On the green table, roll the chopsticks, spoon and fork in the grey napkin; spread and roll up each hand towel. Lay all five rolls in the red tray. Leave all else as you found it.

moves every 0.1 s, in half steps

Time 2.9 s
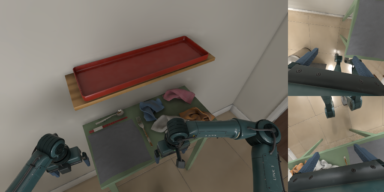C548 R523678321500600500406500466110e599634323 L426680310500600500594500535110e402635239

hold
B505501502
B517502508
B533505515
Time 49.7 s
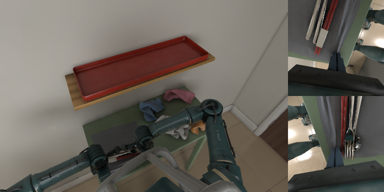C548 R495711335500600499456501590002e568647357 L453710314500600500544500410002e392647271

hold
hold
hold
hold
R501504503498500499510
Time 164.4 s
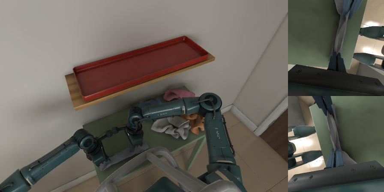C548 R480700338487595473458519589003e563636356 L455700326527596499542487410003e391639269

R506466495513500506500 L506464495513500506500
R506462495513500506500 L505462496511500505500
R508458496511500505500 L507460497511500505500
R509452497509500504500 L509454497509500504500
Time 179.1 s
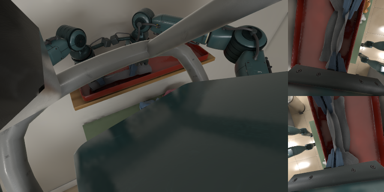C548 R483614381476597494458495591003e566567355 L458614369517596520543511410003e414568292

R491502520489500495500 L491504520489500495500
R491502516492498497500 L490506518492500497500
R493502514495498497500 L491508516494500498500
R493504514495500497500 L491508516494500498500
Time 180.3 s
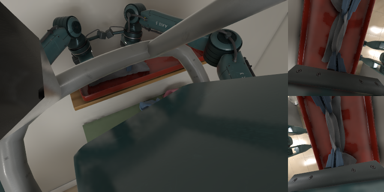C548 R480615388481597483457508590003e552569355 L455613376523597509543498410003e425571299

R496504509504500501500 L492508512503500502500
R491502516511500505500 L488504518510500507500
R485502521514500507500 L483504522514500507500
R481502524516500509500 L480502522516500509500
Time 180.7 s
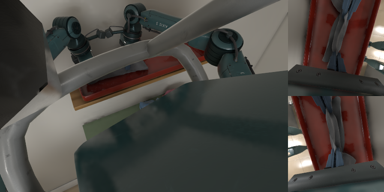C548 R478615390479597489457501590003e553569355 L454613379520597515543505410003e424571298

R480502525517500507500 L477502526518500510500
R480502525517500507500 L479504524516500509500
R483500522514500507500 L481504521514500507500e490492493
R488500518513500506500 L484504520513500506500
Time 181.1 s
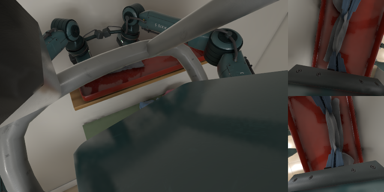C548 R474615395473596501458487590003e553569355 L449613384514595527542519411003e422570297

R488502518513500506500 L485502519513500506500
R488502518513500506500 L486502517512500508500
R488502518511500505500 L486502517510500507500
R489502517509500504500 L486502517511500505500
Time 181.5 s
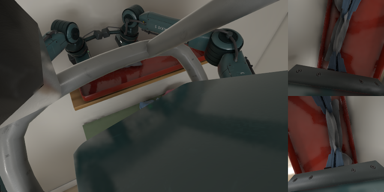C548 R471615399469594510458477588003e553569355 L447613387510593535541528413003e421569296

R492502512508500503500
L495502504
R502500501
hold
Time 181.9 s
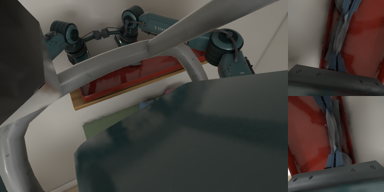C548 R470615400468594512459475587003e554569355 L446613388509592537541530414003e420570296

hold
hold
R502498501500500500517 L499500502500500500517
L499498502
R499496502
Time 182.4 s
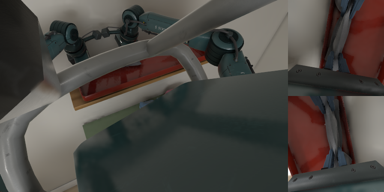C548 R471615400468594512459475587018e554569355 L446613388509593537541530414019e420570296

R498494499 L503494499
R501482496 L503482495
R506468492500500500510 L506468492500500500510
R517458490 L509458487498500499500
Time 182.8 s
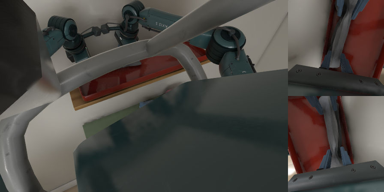C548 R471610399468594512458475587030e554567355 L446609387509593537541530414030e420568295

R528454488502500497500e522468493 L515458481497498498500
R532450488 L519458479494498498500
R536454486503500495500 L523462477493498495500
R559472475503500495500 L538476466495494497500e495474487
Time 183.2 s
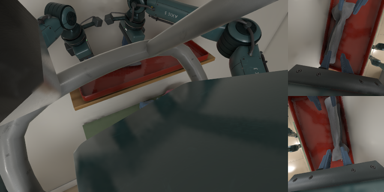C548 R478601397470594514458474587030e560561353 L450601383511594534542526413030e421563294

R579492462503502492500 L554492450495490497500e485476483
R592500454503502492500 L564498442495488497500e485480483
R594500455504502491500 L565500440495488497500e491478484
R594502455504502491500 L564500442495490497500e497474486
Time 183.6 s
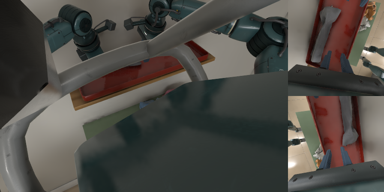C548 R496599388475595517458473587030e579560350 L463600371510594531550523416030e418558290

R592502454503502492500 L564502442493490495500
R592500454503502492500 L566500443493488495500
R591502456503502492500 L566502443495488497500
R584512458503502492500 L564510452495484494500
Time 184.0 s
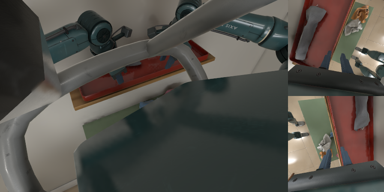C548 R519600377481596521458473586030e598562343 L478600357509595528559518421030e419554288

R578522461501502491500 L562520462492480490500
R573528465500502493500 L561526467492478487500e519494508
R573528465502502494500 L560528466493478488500
R574528463502502494500 L560526466493476488500
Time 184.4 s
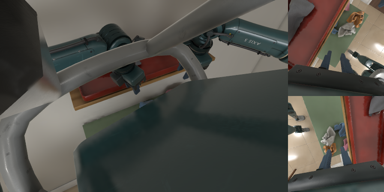C548 R533605370486596522458474587030e611569336 L489605350513596526570509430030e423553290

R568526464502502494500 L556526468492478490500
R542516478 L534516479495488494500
L512506493
hold
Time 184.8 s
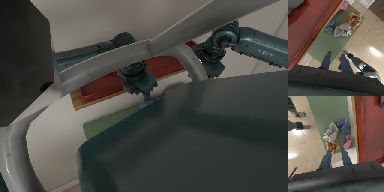C548 R542608365488596524458474587030e619575330 L497608346515596523578504437030e426553292

hold
hold
R502506501 L500504500
R500514500e502508497 L500514500e499510497
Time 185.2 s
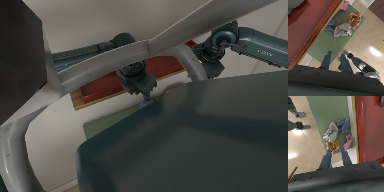C548 R542609365489597523458474587030e618575330 L497609346515596523577504437030e426553292

R500524500e501520498 L499524502e501522498
R500532500e500532500 L500532500e501532498
R500540500e500538500 L500538500e500538500
R500548500e501542498 L500548500e499544502
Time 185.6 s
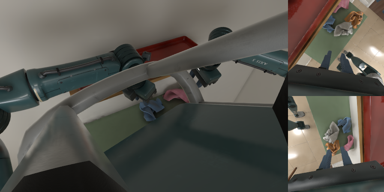C548 R542617365489597523458474587030e619581330 L497617346515596523577504437030e426559292

R500550500e501544498 L500550500e499544502
R500546500e500544500 L500548500e499544502
R500542500e500542500 L500542500e500542500
R500540500e500540500 L500540500e498540499
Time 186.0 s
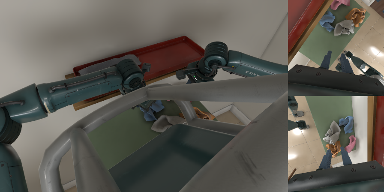C548 R542627365489597523458474587030e619590330 L497627346515596523577504437030e426569292

R500538500e500540500 L500538500e498538499
R500536500e500538500 L500536500e500538500
R500536500e500538500 L500536500e500538500
R500536500e500538500 L500536500e500538500
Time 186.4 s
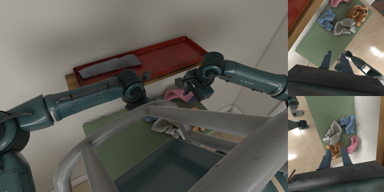C548 R542634365489597523458474587030e619599330 L497634346515596523577504437030e426577292

R500538500e500538500 L500536500e500538500
R500538500e500538500 L500538500e500538500
R500538500e500538500 L500538500e500538500
R500540500e500538500 L500540500e500538500
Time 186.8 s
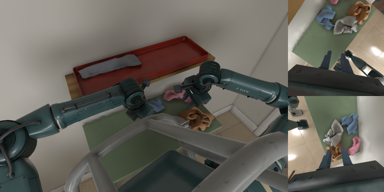C548 R542644365489597523458474587030e619607330 L497644346515596523577504437030e426586292

R500540500e500538500 L500540500e500538500
R500538500e500538500 L500538500e500538500
R500536500e500538500 L500536500e500538500
R500538500e500538500 L500538500e500538500
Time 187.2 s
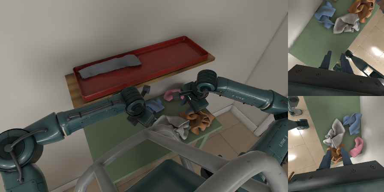C548 R542651365489597523458474587030e619615330 L497651346515596523577504437030e426594292

R500536500e500538500 L500536500e500538500
R500536500e500538500 L500536500e501538498
R500542500e500542500 L500542500e500542500
R500542500e500542500 L500542500e500542500
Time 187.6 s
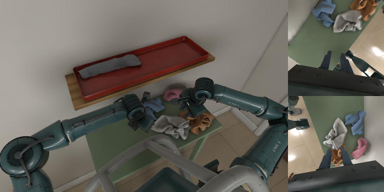C548 R542659365489597523458474587030e619624330 L497659346515596523577504437030e426602292

R500540500e500540500 L500540500e500540500
R500538500e500538500 L500538500e500538500
R500536500e500538500 L500538500e500538500
R500532500e500536500 L500532500e499536497
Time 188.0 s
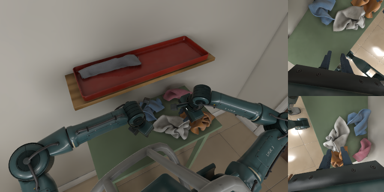C548 R542669365489597523458474587030e619632330 L497669346515596523577504437030e426611292

R500522500e497530501 L500522500e501530496
R500512500e500518500 L500510500
hold
L500502500
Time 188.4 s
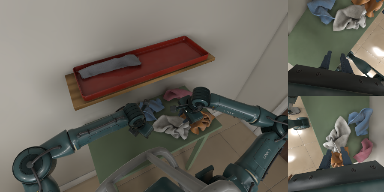C548 R542671365488597523458474587030e618636330 L497671346515596523577504437030e426615291

hold
hold
hold
R501516503506510502496 L509528511498494499500
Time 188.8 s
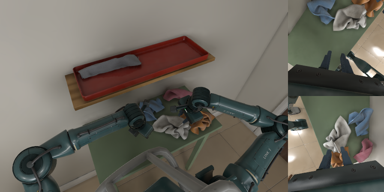C548 R542671365489597523458474587030e619636330 L497671346515596523577504437030e426615292

R500534507512518503500 L520554524498488499500
R500542510515522506500 L526564530498486499500
R502540508515524506500 L525562531498488499500
R502538508515524506500 L523560530497488498500
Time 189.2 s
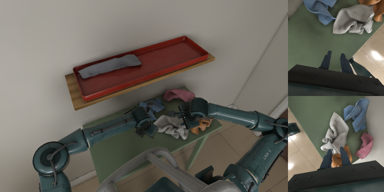C548 R542680367490593536475462589026e620640328 L503685353513596523583501445030e432621297

R502536508514522505500 L522558535497488498500e539528524
R500536507515516503500 L522554542498488499500e545528523
R501536506515512503500 L522550546497490501500
R501534506515512503500 L521546551496492502500
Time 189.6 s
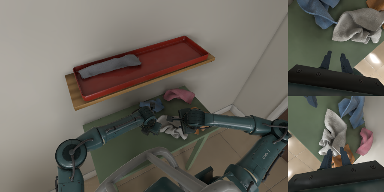C548 R543688369493588547487452587026e621642328 L507696362512597521588500452030e442628303

R501532506515512503500 L519544554496494502500
R499532504516510501500 L519542554498494503500
R499530504515508503500 L518540551498492503500
R499520502509506501500 L512524532
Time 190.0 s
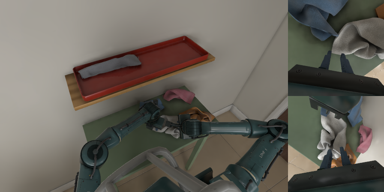C548 R543694370495582557494443582026e620644329 L512705373509598518590500457030e455639307

L504508512
hold
hold
R500508507 L501506503501500498500
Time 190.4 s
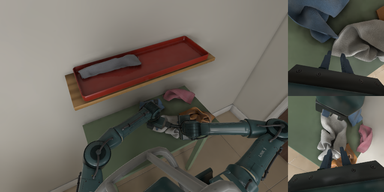C548 R542695370496582557494442582026e620644330 L512705373509598519590500457030e457641307

R501516513 L502512504
R500520514 L504516505503500499500
R499520512 L504514505504500498500
R499518512 L502514504504500498500
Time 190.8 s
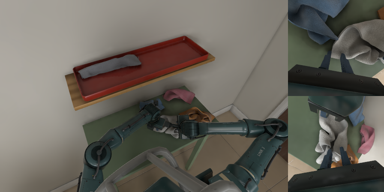C548 R542699372496582557494443582026e619644331 L512708374510597521590500457030e457642307

R499518512 L502514504
R499510509 L503510502
hold
hold
hold
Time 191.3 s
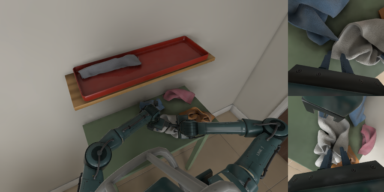C548 R542701374496582557494442582026e619645331 L513709375511597522590500457030e458643307

R500506500 L500504500500500500494
R500508500
R501508503 L502506501500500500494
L500506500502500501494
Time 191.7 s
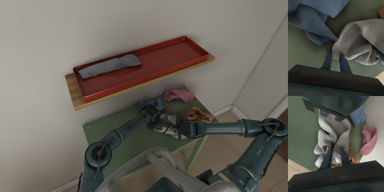C548 R542702374496582557494442582026e619645331 L513709375511597522590500457019e458643307

R498504503
R498504503 L497506501500500500494
hold
R500502500 L499506502499500502496
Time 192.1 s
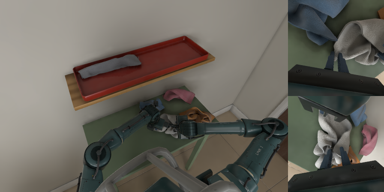C548 R542702375496582557494442582026e618645332 L513709375511597522590500457012e457643307

hold
L500506500500500500497
hold
hold
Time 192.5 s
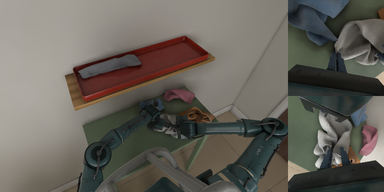C548 R542702374496582557494442582026e618645332 L513709375511597522590500457004e457643307

R499502504500500500495
R500506507 L498506499499500502497
R500508507500500500494
R500506507
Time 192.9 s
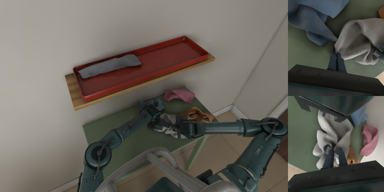C548 R542703376496582557494442582015e618645332 L513709375511597522590500457004e457643307

R499504504 L498506499500500500504
hold
hold
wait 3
R499506502
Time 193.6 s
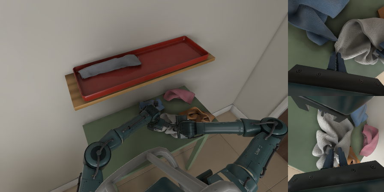C548 R542704376496582558494442581015e618645332 L513709375511597523590500457004e457643307

R499510502500500500495
R500508500
R500506500500500500497
hold
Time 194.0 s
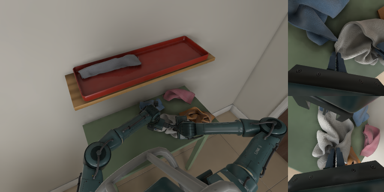C548 R542705376496582558494442581006e617646333 L513709375511597523590500457004e457643307

R500502500500500500497
hold
hold
hold
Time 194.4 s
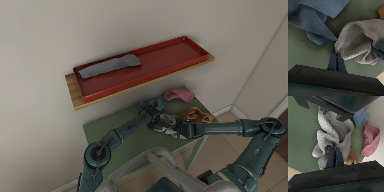C548 R542705376496582558494442581004e617646333 L513709375511597523590500457004e457643307

R502490497e499490497 L497496498
R502476494497498501504 L495486494499502502500
R501468496492494504500 L490474486503506502500
R500466500485488507500 L487468477507510505500e467462495
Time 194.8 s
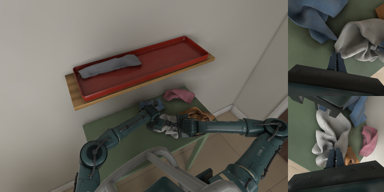C548 R542700375493584554493445583004e619644330 L511705373510597524589502454004e455640307

R498462503483484510500 L482462470508514506500e461452490
R494458501483482510500 L480460465507516505500e457448485
R490456493484480513500 L475454459507518505500e448450481
R485456487483480515500 L471450454505520503500
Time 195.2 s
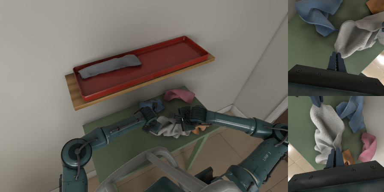C548 R541691374478588541485455588004e623645325 L506696365510595529582508444004e445630304

R481454482484480516500 L470446448505522503500
R479454478484478516500 L468444447505522503500
R475454473483478518500 L467442446505522503500
R472454471483480518504 L463442448505522503500
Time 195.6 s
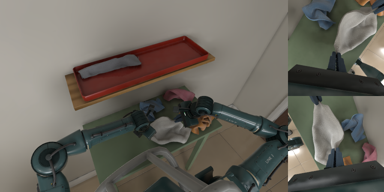C548 R536682370464589528477463590003e625645324 L500685354512594531573512433004e431621297

R468452469485482514500 L459444450503520502500e443464456
R465452466486486510500 L457444453502516501500
R462450464486488510500 L454442454501514503500
R460450463486488510500 L453442456501514503500
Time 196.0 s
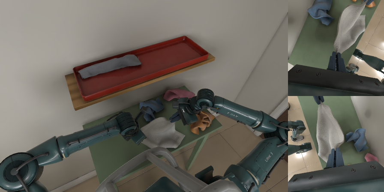C548 R528670362452587512470471591003e622642326 L489671343515594532563516424004e419614287

R459450460486488510500 L450444456501514503500
R458450459487488508500 L450444456500514500500
R457448461487488508500 L450444456500514500500e454488444
R458450462486488510500e476470517 L451446459502514501500
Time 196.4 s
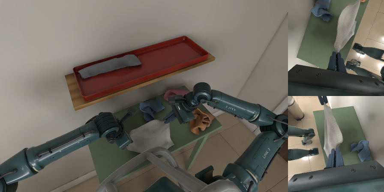C548 R519659353446584499463477590003e618636331 L478659333517593531555517418004e408611276

R457452463490490508500e474464516 L449448461502512504500
R455452467495492507500 L447450461501510503500
R452454467498494503500 L446454463502510501500
R451454469498494503500 L444456464502510501500
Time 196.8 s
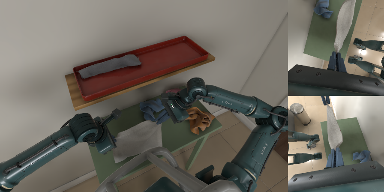C548 R509649346443582493459479589003e612629334 L467649325519593531548519414004e399611264

R451454469499494504500 L444454464503510502500
R455458470498494506500 L449458468503508502500
R472474481 L470474480
L490490493500502500500
